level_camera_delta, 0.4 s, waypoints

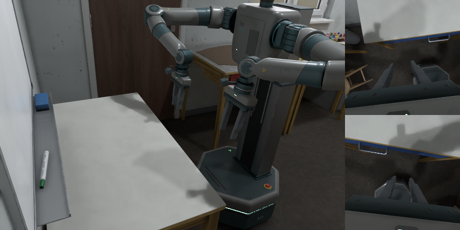R 54 648 1254, -8 100 -5, -44 1 90, 46. L 243 552 867, -16 98 -7, -44 0 90, 60. Base. Camera 1469, 2 49 87, 100 -5 0

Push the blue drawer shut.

R467450588499500505507 L500500500 B500500500
